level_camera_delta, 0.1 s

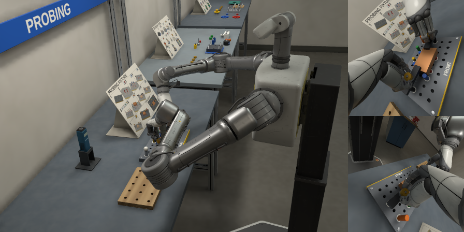R -72 902 1578, -1 100 0, 16 1 -99, 24, tips 15 31 134, 26 71 135, 7 72 135, -11 43 71. L -120 901 1403, 1 100 0, 63 -1 -77, 23, tips 15 -30 134, 25 -69 136, 7 -69 136, -11 -44 71. Base. Camera 1000, -3 48 87, 100 5 0

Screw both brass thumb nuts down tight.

R499499498500471498501t500501500i499499500m500500500r500500500 L500500500500471502484t501495499i500503499m500502498r500500500 B500500500
